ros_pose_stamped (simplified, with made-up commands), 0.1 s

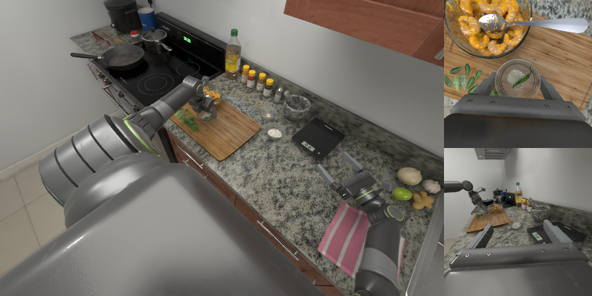R 626 26 1069, 35 94 0, 94 -35 0, 110. L 523 591 989, 33 9 -94, 27 -96 1, 90. Camera 107 56 1631, 41 42 -81, 71 -70 0
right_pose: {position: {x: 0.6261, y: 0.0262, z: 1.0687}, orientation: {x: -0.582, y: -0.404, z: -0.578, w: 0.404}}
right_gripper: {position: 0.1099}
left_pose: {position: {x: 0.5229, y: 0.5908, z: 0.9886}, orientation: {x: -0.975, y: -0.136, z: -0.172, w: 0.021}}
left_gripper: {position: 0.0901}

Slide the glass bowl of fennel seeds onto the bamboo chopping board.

right_pose: {position: {x: 0.6265, y: 0.0256, z: 1.0684}, orientation: {x: -0.582, y: -0.404, z: -0.578, w: 0.405}}
left_pose: {position: {x: 0.5245, y: 0.5909, z: 0.9710}, orientation: {x: -0.975, y: -0.136, z: -0.173, w: 0.023}}
left_gripper: {position: 0.0825}
